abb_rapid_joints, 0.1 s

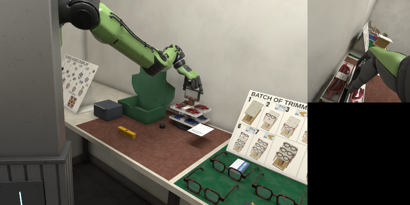R joints 27 49 60 -103 116, 398 -669 206, 9 -21 -97, -78 -62 7, 66, tips 15 -8 124, 15 102 125, 6 44 74, -10 40 66. Torso joints 825. Base. Camera -820 -274 578, 93 -15 -34, -13 -99 7
MoveAbsJ [26.8,48.7,59.9,-103.4,115.8], vmax, fine, tool0;
g_MoveTo 66.3;
Set_thumb [15.4,-8.3,124.3];
Set_index [14.8,102.2,124.8];
Set_middle [6.3,43.8,74.0];
Set_ring [-9.7,39.9,65.8];
Set_torso [824.7];
Set_base [0.0,0.0,0.0];

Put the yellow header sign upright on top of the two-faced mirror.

MoveAbsJ [25.8,49.4,63.1,-105.6,115.0], vmax, fine, tool0;
g_MoveTo 55.8;
Set_thumb [14.4,1.7,124.3];
Set_index [14.8,92.2,124.8];
Set_middle [6.4,43.8,73.7];
Set_ring [-9.7,39.9,66.1];
